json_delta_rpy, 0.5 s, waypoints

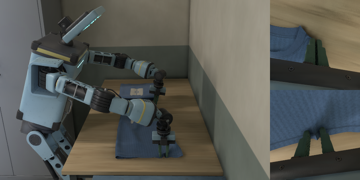R 605 -347 15, 0 0 -100, 100 -3 0, 22. L 582 298 27, -18 -1 -98, 98 -2 -18, 2. Base. Camera 529 -1630 831, -4 94 -34, 100 3 -3

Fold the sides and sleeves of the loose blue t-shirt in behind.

{"right": {"position": {"x": -0.3, "y": 0.1, "z": -3.4}, "rotation": {"roll": 0.0, "pitch": 0.5, "yaw": 0.0}, "grip": 0.09}, "left": {"position": {"x": 0.4, "y": -0.1, "z": -0.2}, "rotation": {"roll": 0.0, "pitch": 0.1, "yaw": 0.0}}, "base": {"forward": 0.2, "left": 0.0, "turn_left": 0.0}}
